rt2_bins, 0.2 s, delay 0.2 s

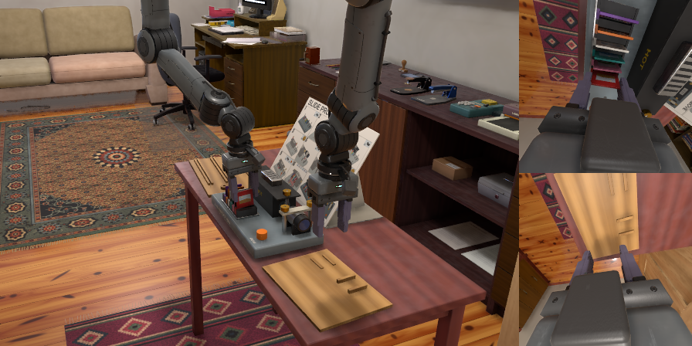R 129 -421 172, 0 0 -100, 99 -17 0, 50. L 135 -52 103, 9 -1 -100, 98 -16 9, 49. Base. Camera -540 -1175 718, 50 77 -39, 84 -54 1

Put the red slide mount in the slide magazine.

0 128 128 128 128 128 128 118 130 128 124 129 133 126 129 128 128 128
